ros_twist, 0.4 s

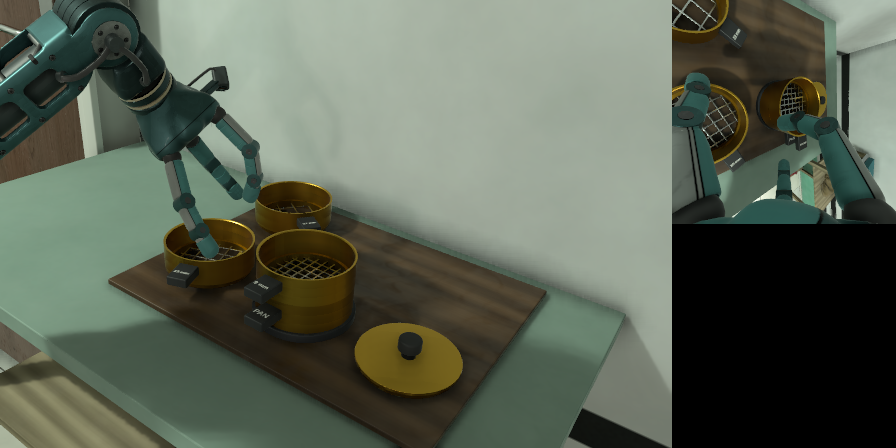R 467 -224 133, 31 -63 -71, -59 -71 38, 105, tips 0 -95 148, 0 0 145, -75 44 152. Base. Camera -45 -641 442, 77 45 -46, 53 -85 7

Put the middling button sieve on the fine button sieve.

twist: {linear: {x: 0.006, y: 0.065, z: -0.008}, angular: {x: 0.05, y: 0.03, z: 0.68}}
gripper: {position: 0.105}
thumb: {thumb_x: 0.000, thumb_y: 0.000, thumb_z: 0.000}
index: {index_x: 0.000, index_y: 0.000, index_z: 0.000}
middle: {middle_x: 0.000, middle_y: 0.000, middle_z: 0.000}
cmd_vel: {linear: {x: 0.000, y: 0.000}, angular: {z: 0.000}}
